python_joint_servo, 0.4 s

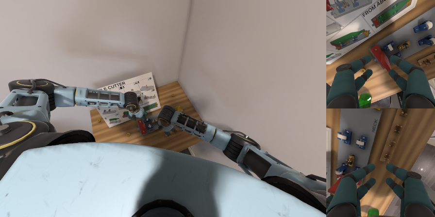R joints 31 9 -79 91 32 -89 -159, 307 42 131, 0 0 -100, -57 -82 0, 22, tips 19 -19 131, 19 19 131, -19 19 131, -19 -19 131. L joints 56 57 -101 112 -127 62 -20, 341 225 133, 1 0 -100, 7 -100 0, 38, tips 18 27 131, 19 -27 131, -19 -27 131, -19 27 131. Torso joints 944. Base. Camera 115 16 803, 44 10 -90, 22 -98 0
right.servo_j([0.549, 0.158, -1.377, 1.589, 0.564, -1.552, -2.774])
right.gripper.move(0.022)
right.move_thumb(0.019, -0.019, 0.131)
right.move_index(0.019, 0.019, 0.131)
right.move_middle(-0.019, 0.019, 0.131)
right.move_ring(-0.019, -0.019, 0.131)
left.servo_j([0.969, 1.003, -1.763, 1.956, -2.208, 1.081, -0.354])
left.gripper.move(0.038)
left.move_thumb(0.018, 0.027, 0.131)
left.move_index(0.019, -0.027, 0.131)
left.move_middle(-0.019, -0.027, 0.131)
left.move_ring(-0.019, 0.027, 0.131)
torso.move(0.944)
base.move(0.000, 0.000, 0.000)

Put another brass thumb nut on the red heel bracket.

right.servo_j([0.550, 0.158, -1.377, 1.587, 0.565, -1.551, -2.775])
left.servo_j([0.837, 1.204, -1.916, 2.022, -2.444, 0.863, -0.637])
left.move_index(0.019, -0.027, 0.132)
left.move_ring(-0.019, 0.028, 0.131)
